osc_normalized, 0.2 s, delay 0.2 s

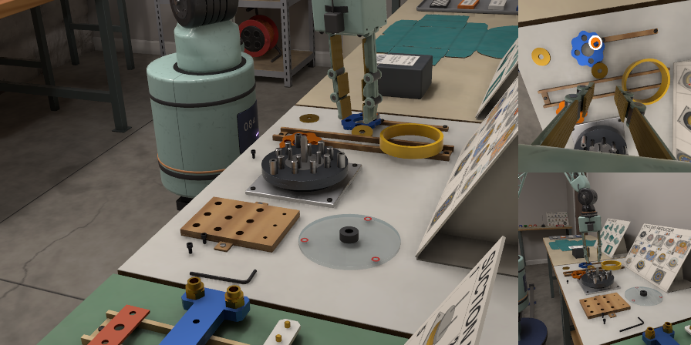R 536 -314 900, 7 1 -100, 95 -30 6, 48. Base. Camera 934 -1604 1413, -39 81 -43, 91 41 -6

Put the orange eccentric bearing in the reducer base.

[0.000, 0.238, -0.050, -0.008, -0.006, 0.023, 0.45, 0.000, 0.000, 0.000]
